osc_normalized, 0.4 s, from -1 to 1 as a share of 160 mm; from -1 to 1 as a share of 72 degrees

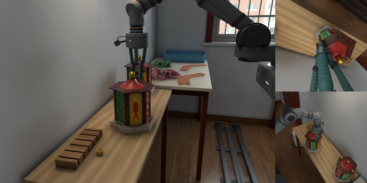R 657 -21 968, 0 0 -100, -93 36 0, 23. Base. Camera 393 906 1214, 26 -91 -31, -96 -27 -1

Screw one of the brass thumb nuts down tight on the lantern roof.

[-0.006, 0.000, -0.003, -0.001, 0.006, -0.634, 0.73, 0.000, 0.000, 0.000]
